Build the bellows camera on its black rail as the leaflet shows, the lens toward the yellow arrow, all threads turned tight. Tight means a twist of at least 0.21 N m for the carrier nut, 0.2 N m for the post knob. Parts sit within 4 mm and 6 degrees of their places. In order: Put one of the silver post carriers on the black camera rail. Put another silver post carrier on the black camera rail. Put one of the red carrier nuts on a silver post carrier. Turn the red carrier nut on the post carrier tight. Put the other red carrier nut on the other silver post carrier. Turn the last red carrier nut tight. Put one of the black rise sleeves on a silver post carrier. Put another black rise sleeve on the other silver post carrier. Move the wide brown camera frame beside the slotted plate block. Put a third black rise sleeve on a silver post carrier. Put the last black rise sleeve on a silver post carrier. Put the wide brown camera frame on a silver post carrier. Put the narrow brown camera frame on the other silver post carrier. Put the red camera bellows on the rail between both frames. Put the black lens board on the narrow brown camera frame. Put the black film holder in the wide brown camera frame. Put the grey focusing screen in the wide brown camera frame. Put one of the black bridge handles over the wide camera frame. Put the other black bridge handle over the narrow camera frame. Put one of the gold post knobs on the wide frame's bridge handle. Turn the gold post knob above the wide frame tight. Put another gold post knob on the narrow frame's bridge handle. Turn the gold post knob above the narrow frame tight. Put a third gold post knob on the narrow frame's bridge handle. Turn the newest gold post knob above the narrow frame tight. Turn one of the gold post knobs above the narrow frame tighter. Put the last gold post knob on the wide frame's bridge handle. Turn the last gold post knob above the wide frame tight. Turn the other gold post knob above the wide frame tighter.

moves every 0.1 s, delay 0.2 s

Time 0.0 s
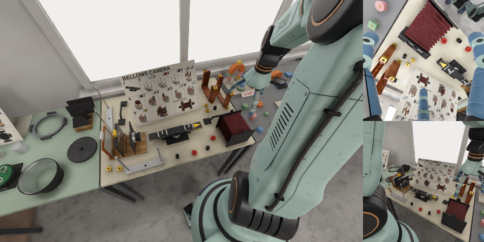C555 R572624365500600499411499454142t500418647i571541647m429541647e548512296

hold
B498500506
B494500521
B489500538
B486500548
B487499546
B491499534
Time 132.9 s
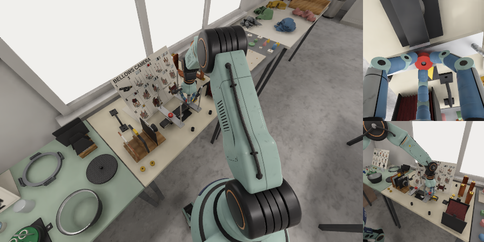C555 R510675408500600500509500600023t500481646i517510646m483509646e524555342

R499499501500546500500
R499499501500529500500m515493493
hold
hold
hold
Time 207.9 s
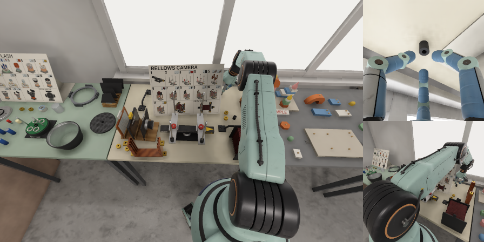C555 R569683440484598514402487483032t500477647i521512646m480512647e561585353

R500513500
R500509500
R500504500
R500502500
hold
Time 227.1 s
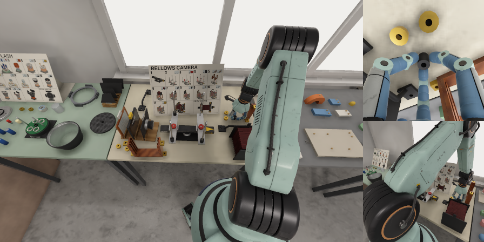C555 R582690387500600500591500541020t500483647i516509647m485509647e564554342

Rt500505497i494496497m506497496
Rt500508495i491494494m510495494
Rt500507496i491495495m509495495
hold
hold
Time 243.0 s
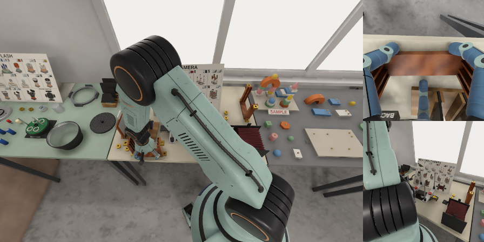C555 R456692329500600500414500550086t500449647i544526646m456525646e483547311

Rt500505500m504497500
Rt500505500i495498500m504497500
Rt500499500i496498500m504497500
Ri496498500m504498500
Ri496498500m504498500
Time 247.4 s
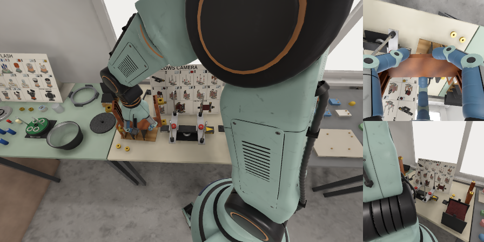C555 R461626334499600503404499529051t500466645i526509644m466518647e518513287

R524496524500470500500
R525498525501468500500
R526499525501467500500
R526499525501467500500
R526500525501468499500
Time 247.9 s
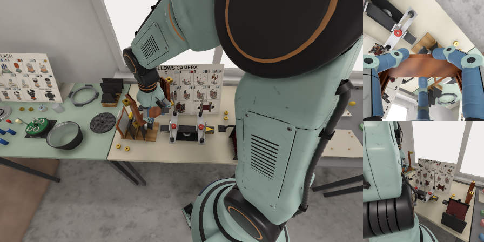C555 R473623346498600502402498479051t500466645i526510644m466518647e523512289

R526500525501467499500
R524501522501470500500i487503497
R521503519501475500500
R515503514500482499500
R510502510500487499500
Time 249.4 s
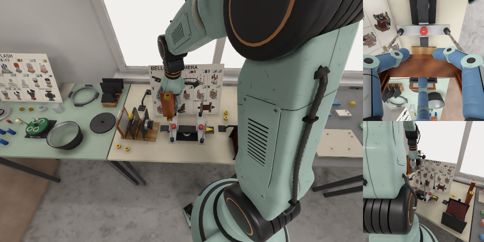C555 R490626362496600501444498417051t500466645i526511644m466518647e526514297

R500505500
R500504500
R500504500
R500505500i489502498
R500505500
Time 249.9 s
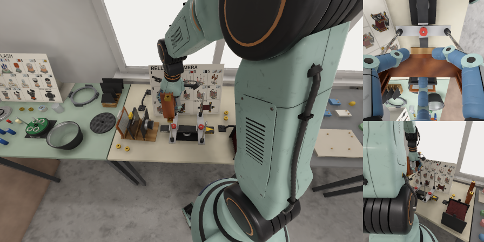C555 R490629362496600500444498417050t500466645i526508644m466518647e525515298

R500505500
R500504500
R500504500
R500499500
Ri488503497m521486493
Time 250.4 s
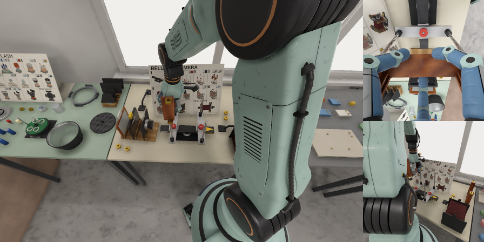C555 R490632362496600501444498417050t500467645i526509644m466519647e524515299

hold
hold
hold
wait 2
R500500499
R500501499i488504497
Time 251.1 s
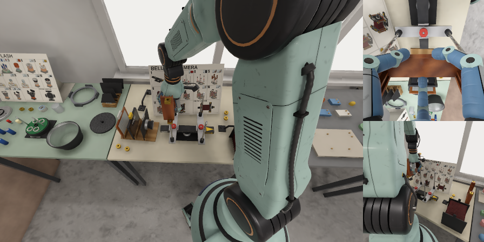C555 R490632362496600501444498417050t500467645i525509644m466518647e524515299

R500501499
R500502498
R500502499
R500501500
R500501501
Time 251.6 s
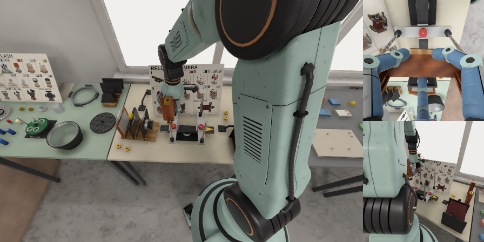C555 R490633361496600501444498417050t500467645i525509644m465517647e524515299

hold
hold
Ri489505497
R500500500
R501506500501499500500
R501514500502499501500
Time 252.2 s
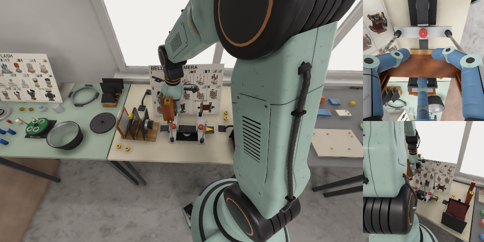C555 R490633361496600501444498417050t500467645i525509644m465518647e524516300

R500522499
R500528500i491499497m524489492
R500531500
R500532500
R500528500
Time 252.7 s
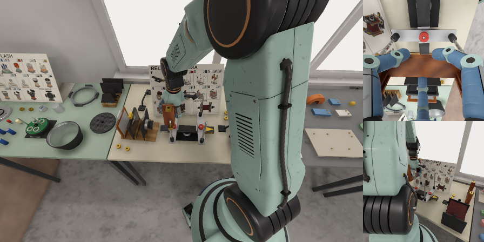C555 R490645361495600502445499417050t500467645i525509644m465518647e522519304

R500523500501500500500
R500517500i490501497m522488492
R500511500
hold
Ri489502497m521487492
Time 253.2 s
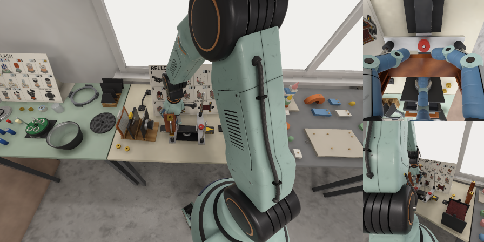C555 R490658361496600503445500417050t500467645i525508644m466518647e517525313

hold
hold
R500500500
R500501499
R500502499500501500500
R500502499i489503497m521486492
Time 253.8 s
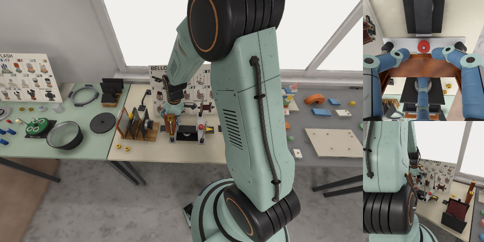C555 R490659361495600503445500417050t500467645i525508644m466518647e517525313

R500502500
R500503500
R500504500
R500504499
R500504500
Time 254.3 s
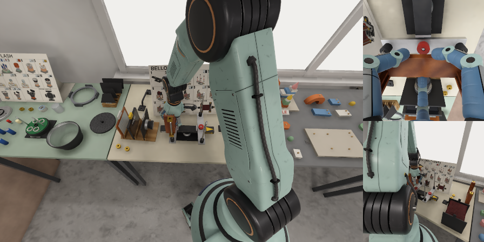C555 R490660361496600503444500417050t500466645i525508644m465518647e516526314

R500504500
R500505500i489504497
R500504500
R500504500
R500504500
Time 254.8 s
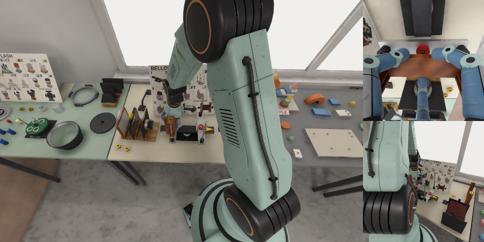C555 R490663361496600503444500417050t500466645i525508644m465518647e516528316

R500505500
R500499500
hold
hold
hold
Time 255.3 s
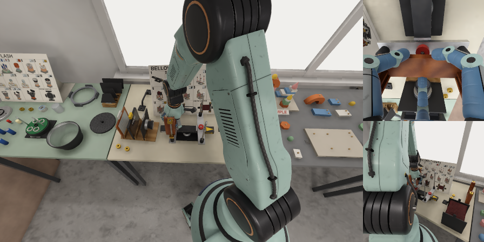C555 R490664361495600503444500417050t500467645i525509643m465518647e515528316

Ri489505498
hold
R500500500
R501502500
R501504500
R501506499
R501508499
R500499501
hold
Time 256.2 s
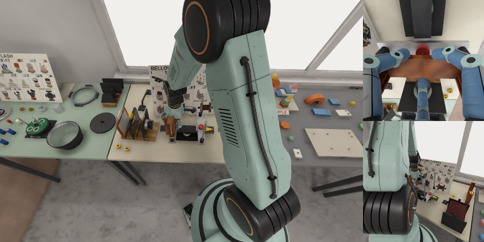C555 R490665361495600503444500417050t500467645i524509643m465518647e515529317

hold
hold
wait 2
R500500499
R501501498
R501502499i489506498
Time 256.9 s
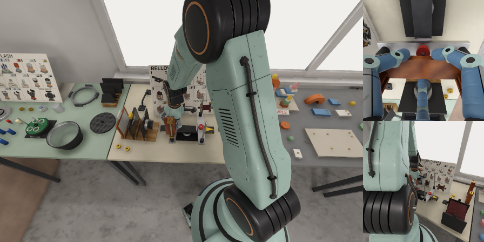C555 R490665361496600503444500417049t500467645i524509643m465517647e515529317

R501503500
R501504501
R500503502
R499502501m522486493
R498502500
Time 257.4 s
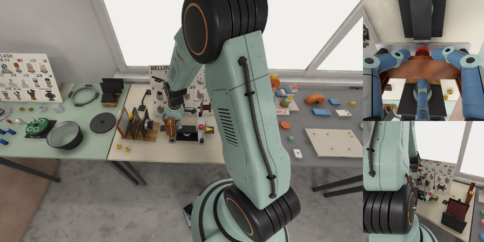C555 R490666361496600503444500417049t500468645i524509644m465518647e515529317

R498503499
R499503498i488506498
R500503498
R500503500
R501502501
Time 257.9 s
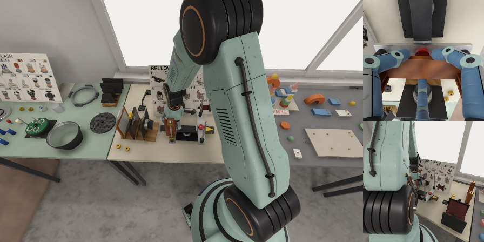C555 R490668361495600503444500417049t500467645i524509644m464517647e514531318

hold
hold
hold
R499500500t500502499i495501499m512493497
Rt500501500i500500501m501500500
R500499500t500498500i502501500m498501500
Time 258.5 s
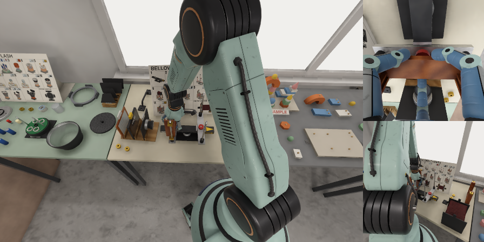C555 R490669361495600503444500417050t500467645i524509644m464517647e514531319

Rt500496500i503503500m497502500
Rt500489501i514511501m493505500
Rt500485501i517515501m493506499
Rt500491501i512511501m498504499
hold
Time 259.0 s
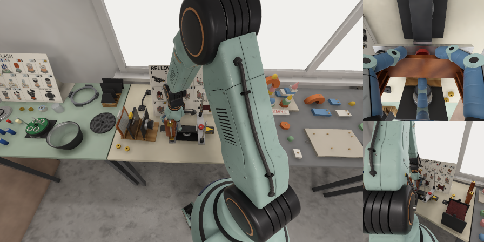C555 R490669361496600503444500417067t500459646i533515645m458521648e514531319

Ri501502501m502500500
hold
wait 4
R500491500t500493500i506504500m495504500
R501481500500501500500
R508471502500504500500i505503500
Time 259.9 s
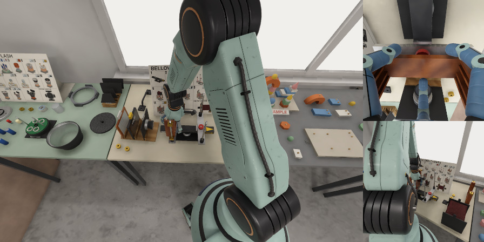C555 R490669361496600503444500417079t500453646i541524647m458524647e514531319

R515462505500508500500
R520452508499511500500m499500500
R524446509499513499500
R527445510499514499500
R530447511499516499500
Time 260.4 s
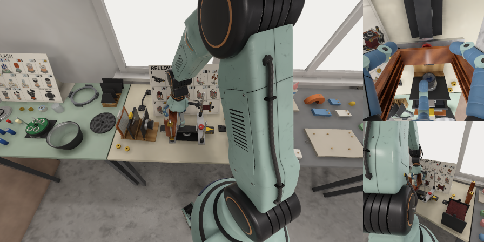C555 R496651363496600503435500424092t500446646i547527647m454527647e522521309

R535456513499519499500
R541468515499521499500
R548484519499525499500
R555498522499529499500
R557509523499531499500
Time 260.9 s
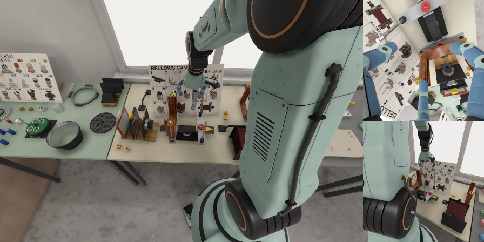C555 R514625370497600504414499449093t500446646i547527647m453527647e533513297

R558515523499531499500
R557519522500530499500
R556522522500530499500
R556524522499530499500
R555524522499530500500
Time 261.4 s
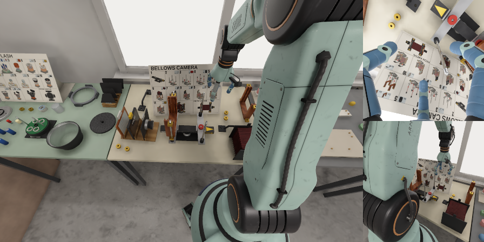C555 R545629382499600502400499503093t500446646i547527647m453527647e541517307

R556524522500530500500
R557524522500530499500
R556524521500529499500
R555524521500529500500
R549521519500526500500
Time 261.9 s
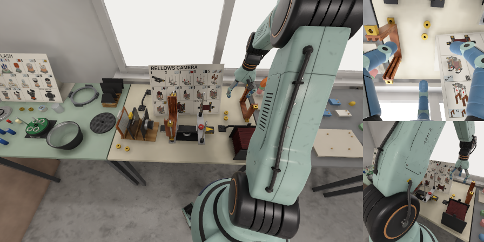C555 R575642393500600500418500557093t500446646i547527647m453527647e555529324

R541518516501521499500
R530514512501516499500
R519509508500511500500
R509505504500505500500
hold
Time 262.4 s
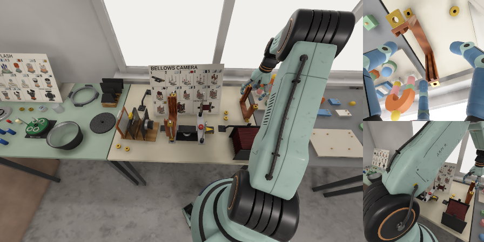C555 R600652402500600500450500586093t500446646i547527647m453527647e568544334

R500500500501500499500
hold
hold
R500507503
R500514505
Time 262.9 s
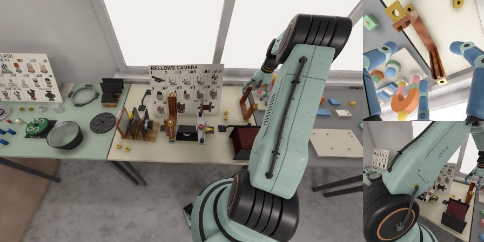C555 R602653403500600500454500589093t500446646i547527647m453527647e570546335

R500524504
R500532502
R500539500
R500543500
R500540500
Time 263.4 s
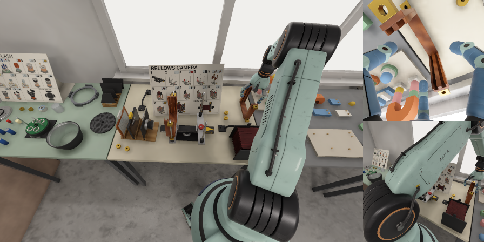C555 R602663405500600500454500589093t500446646i547527647m453527647e571552339

R500533500
R499524500
R499517500
R500508500
hold
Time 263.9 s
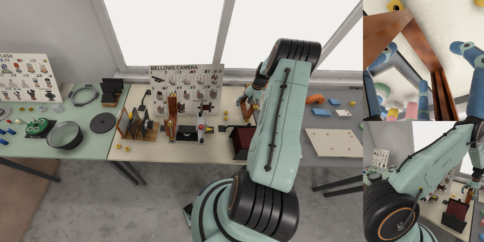C555 R602684405500600500454500589093t500446646i547527647m453527647e573564344

R500500500
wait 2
R500501500
R500503500
R500504499
R500504499
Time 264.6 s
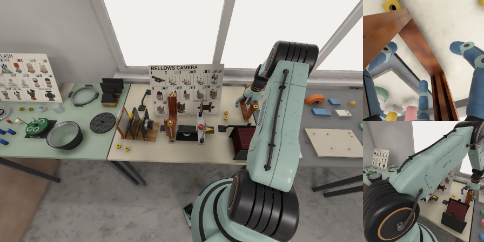C555 R602685405500600500454500589093t500446646i547527647m453527647e573565344

R500504500
R500505500
R499505500
R500505500
R500506500
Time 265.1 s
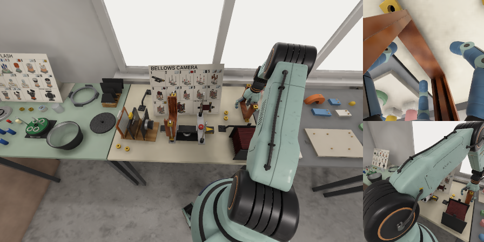C555 R602688404500600500454500589093t500446646i547527647m453527647e574567345

R500506500
R500505500
R500505500
R500505500
R500505500
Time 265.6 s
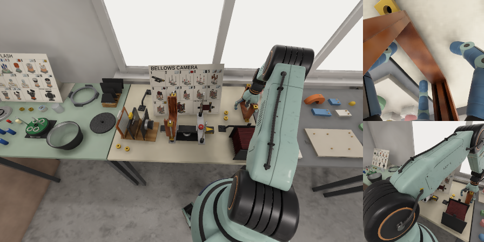C555 R602691404500600500454500589093t500446646i547527647m453527647e574568346

hold
R500500500
hold
hold
hold
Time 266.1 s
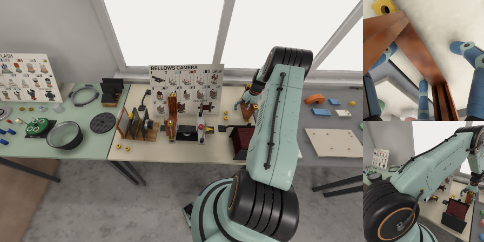C555 R602692404500600500454500589093t500446646i547527647m453527647e574569346

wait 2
Rt500505500i496498500m504498500
hold
Rt500505500i496498500m504498500
Rt500505500i496497500m504497500
Rt500505500i496497500m504497500
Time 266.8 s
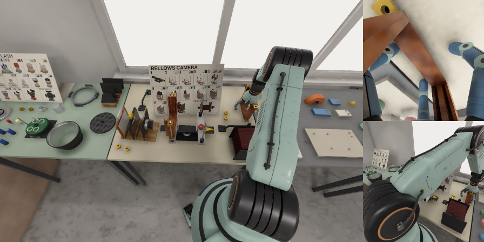C555 R602692404500600500454500589085t500451646i545526647m457525647e574569346

Rt500505500i496497500m504497500
Rt500505500i496498500m504498500
R500500500t500505500i496498500m505498500
Rt500499500i496498500m505498500
Rt500498500i496498500m505497500
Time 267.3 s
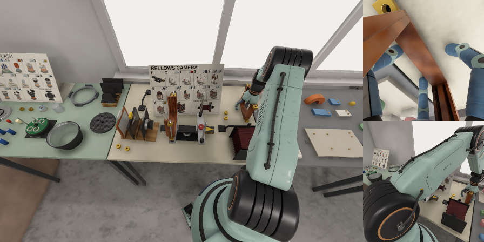C555 R602692404500600500454500589072t500457647i540523647m462522647e574569346

Ri496498500m505497500
Ri496498500m505497500
Ri496498500m501500499
Ri496497500
Ri496497500
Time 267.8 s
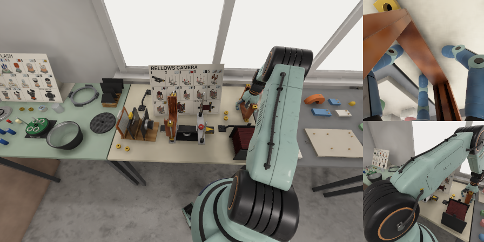C555 R602692404500600500454500589066t500456647i535520647m467518647e574569346

Ri496497500m500501500
Ri495498500
Ri495498500
Ri495498500
Ri496497500
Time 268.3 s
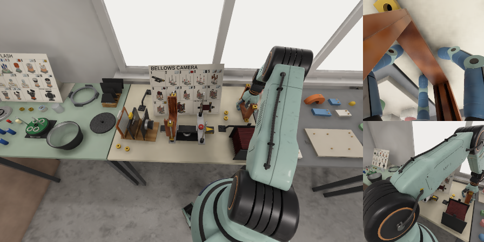C555 R602692404500600500454500589062t500456647i529517647m466519646e574569346

Ri496497500
Ri496497500
Ri495498500
Rt500502500i497499499m502499500
Rt500508499i491495496m509495498
Rt500513497i486492493m516492495
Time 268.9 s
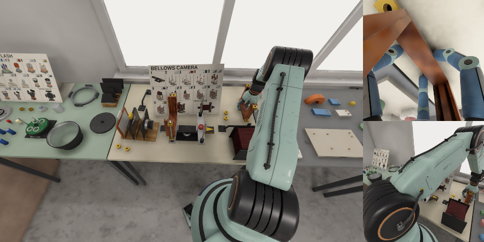C555 R602692404500600500454500589057t500456647i523513647m466519646e574569346

Rt500512497i484491492m517491494
Rm514495496
hold
hold
R500501500499500502500
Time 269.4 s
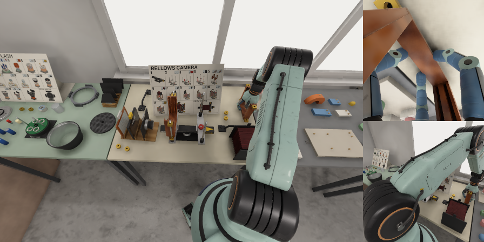C555 R602692404500600500454500589044t500465645i522513646m473510644e574569346

R500502500498500503500
R501502500497500504500
R501503500497500504500t500505499
Rm510502498
hold
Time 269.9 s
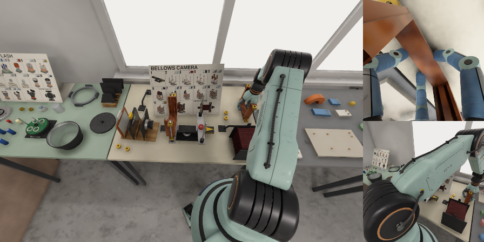C555 R602692404495600497454501589043t500465645i523513646m475508644e576573347

hold
R499494499
R497485498m510503498
R491474495i483490492
R483466490
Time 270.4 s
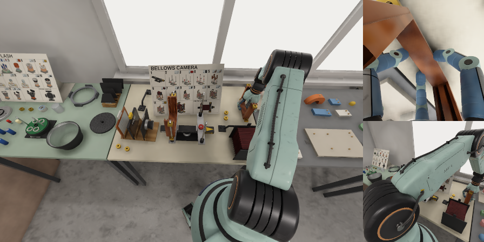C555 R601690404494600496454501589043t500466645i522513646m474509644e575570346

R474464485i484490492
R468466481m511504497
R465467480
R464468479499499501500
R465468479
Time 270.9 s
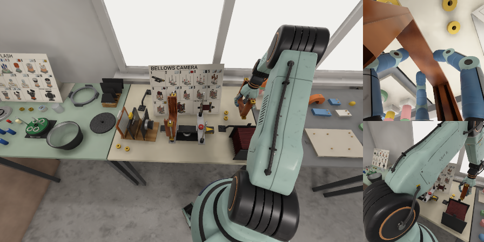C555 R589673397495600497454500589043t500466645i523513646m475509644e568553340

R465468479m510503498
R464467479499499500500i483491493m509500498
R464467480
R464467480
R465468479
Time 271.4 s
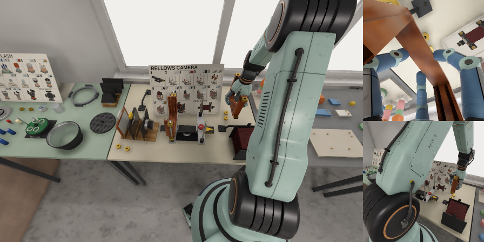C555 R569655386495600497452501588043t500466645i523513646m475509644e556534328

R465468479
R465467479500499501500
R465467480
R465468480i484490492m510501497
R464469479
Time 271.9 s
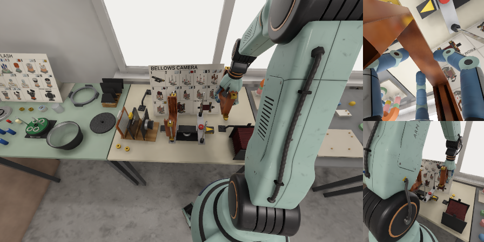C555 R550638375495600497452500587042t500466645i523513646m475509644e545520312

R464472480
R469482482
R475492485m509502498
R481498490500499501500
R486501493
